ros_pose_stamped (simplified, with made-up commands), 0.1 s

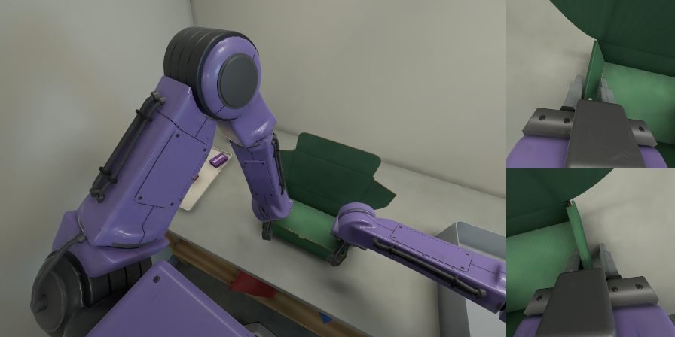R 507 -34 21, 35 -8 -93, 3 -100 10, 33. L 487 201 48, 56 16 -81, 16 -98 -8, 31. Base. Head 34 49. Camera 112 45 663, 55 37 -75, 56 -83 0
right_pose: {position: {x: 0.5073, y: -0.0336, z: 0.0205}, orientation: {x: 0.983, y: 0.022, z: 0.178, w: 0.044}}
right_gripper: {position: 0.0328}
left_pose: {position: {x: 0.4866, y: 0.2012, z: 0.0483}, orientation: {x: -0.950, y: -0.064, z: -0.300, w: 0.064}}
left_gripper: {position: 0.0311}
base: {forward: 0.0000, left: 0.0000, turn_left: 0.000}
head: {pan: 0.597, tilt: 0.849}

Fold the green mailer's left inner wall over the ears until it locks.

right_pose: {position: {x: 0.5069, y: -0.0334, z: 0.0142}, orientation: {x: 0.983, y: 0.023, z: 0.175, w: 0.045}}
right_gripper: {position: 0.0337}
left_pose: {position: {x: 0.4870, y: 0.2093, z: 0.0382}, orientation: {x: -0.949, y: -0.072, z: -0.296, w: 0.081}}
left_gripper: {position: 0.0211}
head: {pan: 0.595, tilt: 0.849}
